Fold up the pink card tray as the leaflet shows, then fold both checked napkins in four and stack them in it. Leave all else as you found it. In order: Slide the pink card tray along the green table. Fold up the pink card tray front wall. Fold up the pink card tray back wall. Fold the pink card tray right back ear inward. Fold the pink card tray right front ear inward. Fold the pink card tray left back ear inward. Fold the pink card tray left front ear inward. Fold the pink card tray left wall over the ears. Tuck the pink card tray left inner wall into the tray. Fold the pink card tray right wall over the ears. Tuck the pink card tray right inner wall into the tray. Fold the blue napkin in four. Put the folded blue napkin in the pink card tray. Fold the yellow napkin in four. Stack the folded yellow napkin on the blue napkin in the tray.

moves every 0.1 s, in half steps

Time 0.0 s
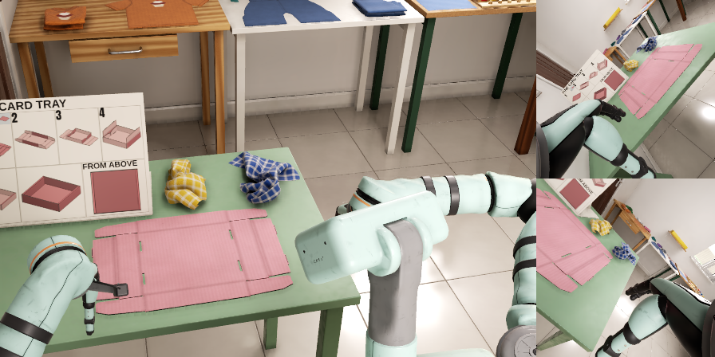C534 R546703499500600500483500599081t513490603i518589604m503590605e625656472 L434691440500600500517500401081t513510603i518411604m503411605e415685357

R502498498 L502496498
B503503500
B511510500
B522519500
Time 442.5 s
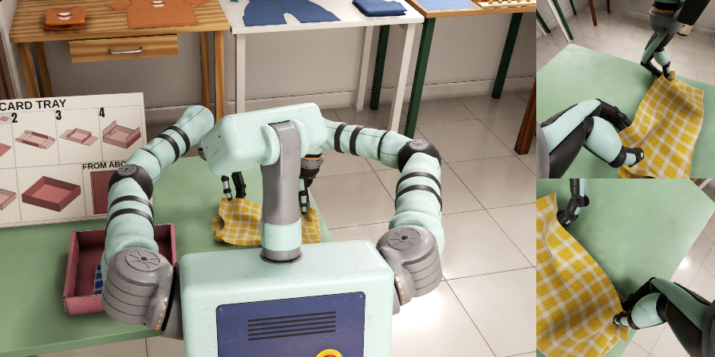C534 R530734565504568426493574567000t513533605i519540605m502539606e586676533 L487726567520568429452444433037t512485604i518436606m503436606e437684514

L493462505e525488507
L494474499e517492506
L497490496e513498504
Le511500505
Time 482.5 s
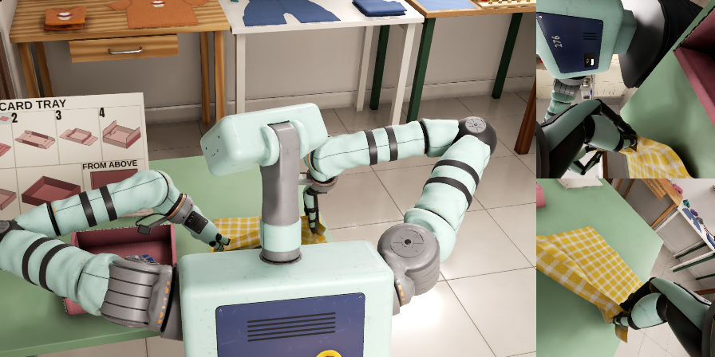C534 R532715527504594466491534593000t513533606i519539605m502538605e606653519 L482720512541581543426502567000t512466605i516458605m502461606e386690475

R502508484504500499500 L505520479506514499500
R502508486504500499500 L504518483506512499500e500510498
R501506490 L501516492504508499500
R501504496 L502512498
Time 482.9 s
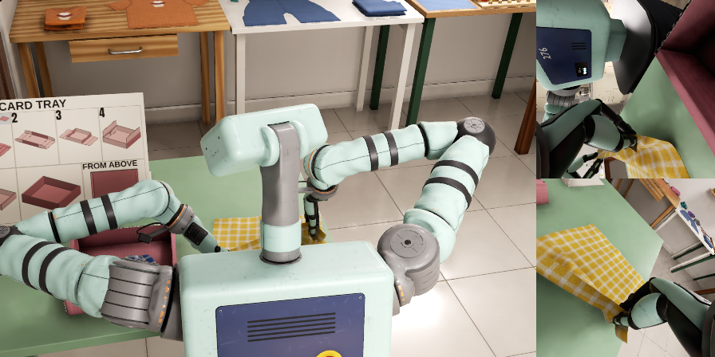C534 R532717525504595468491532594000t513533606i519539605m502538605e606654520 L483724509544579542431500572000t512466605i516458605m502461606e386693474

R502502500 L501506504
R500502502 L499502508
L499500506
hold
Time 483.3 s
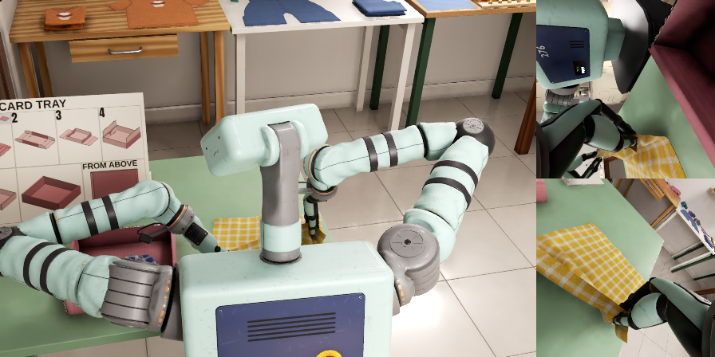C534 R532718525504595468491533594000t513533606i519539605m502538605e606654520 L482726511544579542431500572000t512466605i516458605m502461606e387694474

hold
hold
R502490502 L499488506498492502500
R501484508498500500500 L496480517494486503500
R502482512496500501500 L497480521492484501500
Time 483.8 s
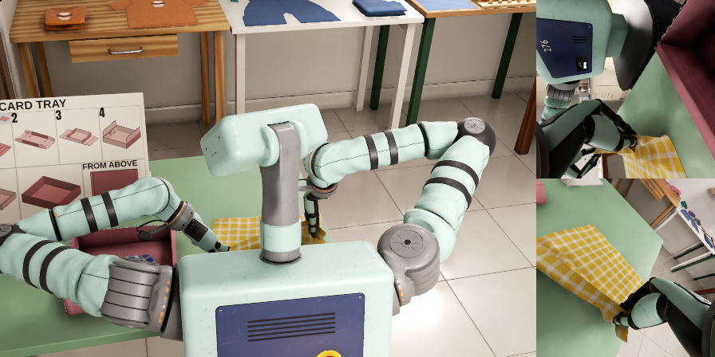C534 R532716526504594467491533594000t513533606i519539605m502538605e606654519 L482724513541581543427501568000t512466605i516458605m502461606e387692475

R502484514496500501500 L497480523492482501500
R500486514494500501500 L497480525490482501500
R498488516492500501500 L498480529488482502500
R499490518494500501500 L500482530488480502500
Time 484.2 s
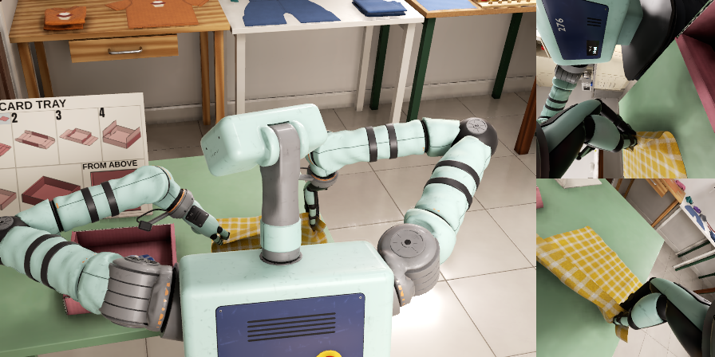C534 R532714529504593463491537592000t513533606i519539605m502538605e607654519 L481720518535584542419505559000t512466605i516458605m502461606e388689477

R499492520494502501500 L498486531488480502500
R499496522492502499500 L498490531486480500500
R499498524490500499500 L498492533486480500500
R500500528490500499500 L497496535486478498500
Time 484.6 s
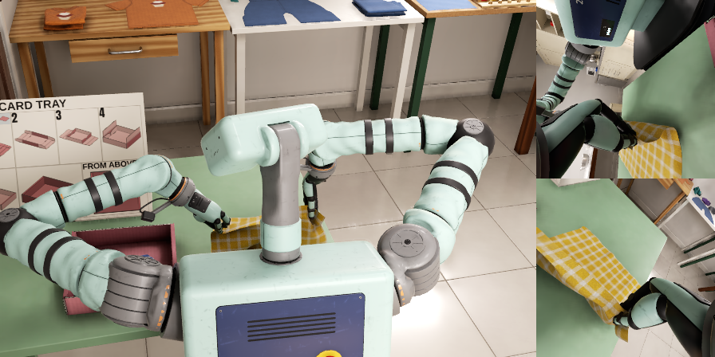C534 R531713535503590456492544589000t513533606i519539605m502538605e606655520 L480718526528589536410510543000t512466605i516458605m502461606e390687481

R500502530492502501500 L497498535486476498500
R498504531492502501500 L498504533486476498500
R500508530490500499500 L500506532487478496500
R500512530490500499500 L498508533487478496500
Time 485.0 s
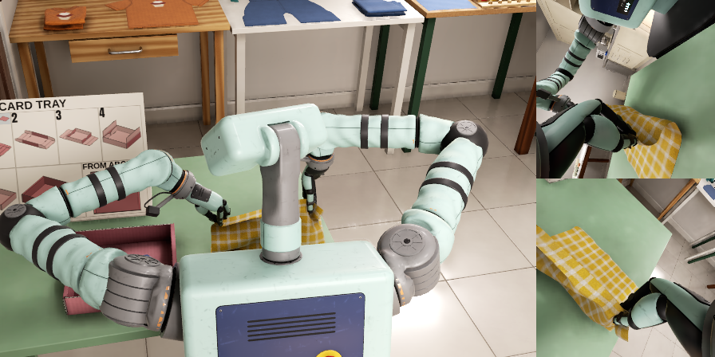C534 R531715542503586449492551585000t513533606i519540605m502538605e604658523 L480720534524592530405516525000t512466605i516458605m502461606e392687484

R500514530492502501500 L498510533488478498500
R500516530492502501500 L500512530489478495500
R500518528490500499500 L502514528489478495500
R500520528490500499500 L502514526489480495500
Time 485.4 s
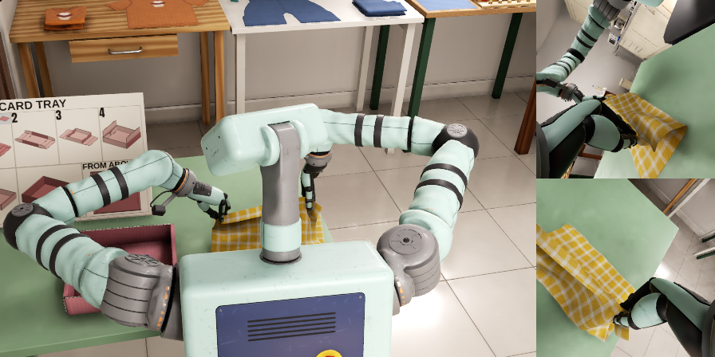C534 R531719550503581442493558581000t513533606i519540605m502538605e600661525 L480723542522594524402521507000t512466605i516458605m502461606e394689486

R500522526490502499500 L499514524489482493500
R501522524490502499500 L499514522489482493500
R501520520490502499500 L499512520491484495500e507504509
R499510510 L499504510495490497500
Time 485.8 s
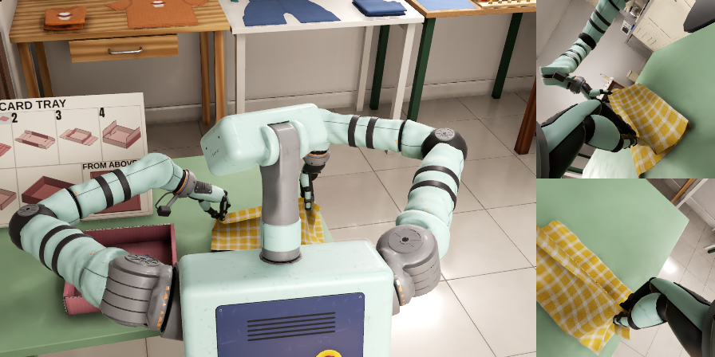C534 R531723555502577436494564576000t513533606i519540605m502539606e596666528 L479727547523595520403525493000t512466605i516458605m502461606e395690488

R500502502498500500500
R502496498 L501496496
hold
hold
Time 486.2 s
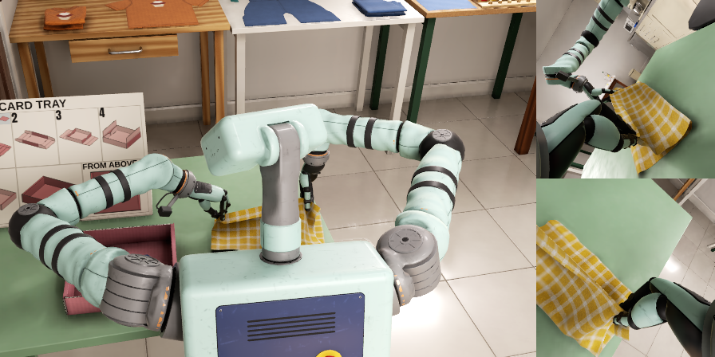C534 R531724556502575434494566575000t513533606i519540605m502539606e596666528 L479727547524595519404526490000t512466605i516458605m502461606e395690488

R501508506498500500500 L501506510495494497500
R502516514496500499500 L500512518491490493500
R500518516495500497500 L501514522489488491500
R500518514494500499500 L501514520491488491500
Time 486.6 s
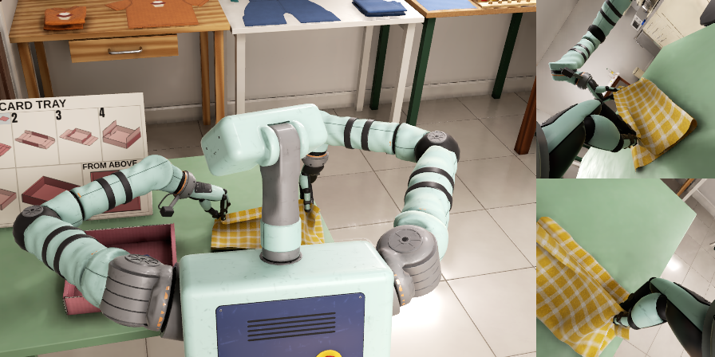C534 R531728559503573432495568573000t513533606i519540605m502539606e593669530 L480730551527595515406529483000t512466605i516458605m502461606e396693489

R501518510494500499500 L502512518493488491500
R501518510494500499500 L500510516493488491500
R502518512494500499500 L500512516495488491500
R501516510496500499500 L502512514495490493500
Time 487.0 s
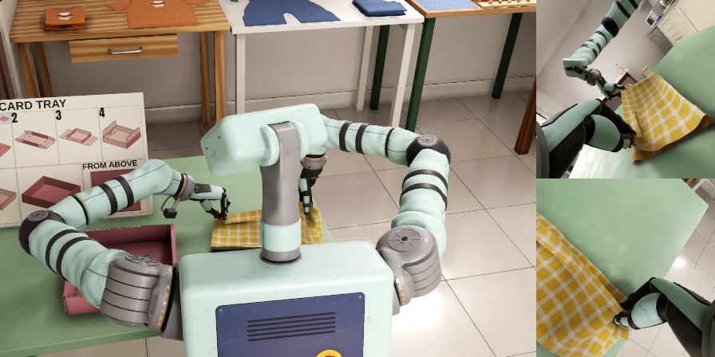C534 R531732562504569428495572569000t513533606i519540605m502539606e590672531 L480733555532594512410534473000t512466605i516458605m502461606e398697490

R501508504 L501504508497494496500
L500498500500498498500
hold
hold
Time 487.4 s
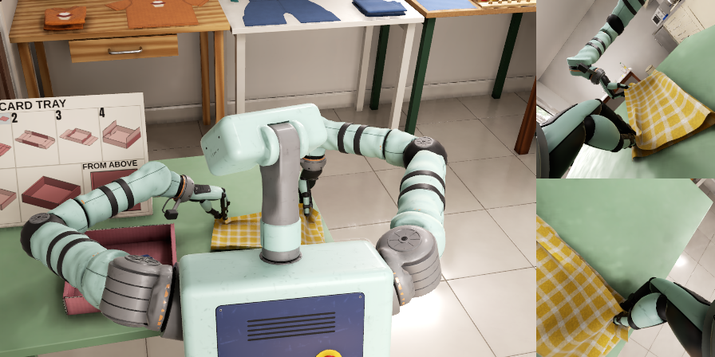C534 R531734562504569427496573568000t513533606i519540605m502539606e589673532 L480734556534593511412536470000t512466605i516458605m502461606e398698490

Lt502487495
Rt501510496i499497499m501500499 Lt502494497i501502499m501499499
Rt500499498i500510502m501510500 Lt501507500i502488502m500487500
Rt500490499i500515501m501514500 Lt501517500i501482500m500478501
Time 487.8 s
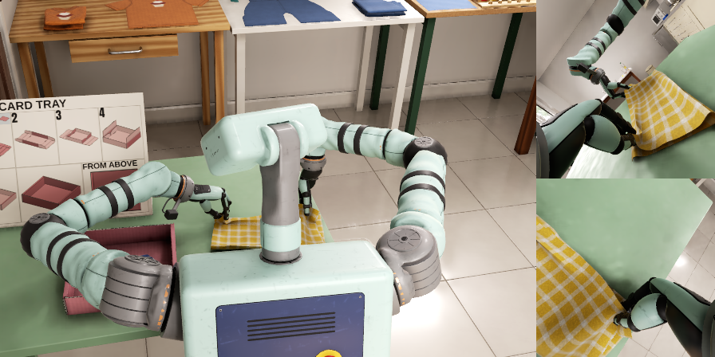C534 R531734562504569427496573569000t512533604i518544606m503544605e589673532 L480734556534593511412536470003t513468604i518452606m502454606e398698490

Rt501489500i500517501m501514500 Lt500518500i500481500m501483500
Rt500490500i499514499m501510500 Li500488499m501488499
Rt500496500i499505499 Lt500505500i500495499
Rm500502500
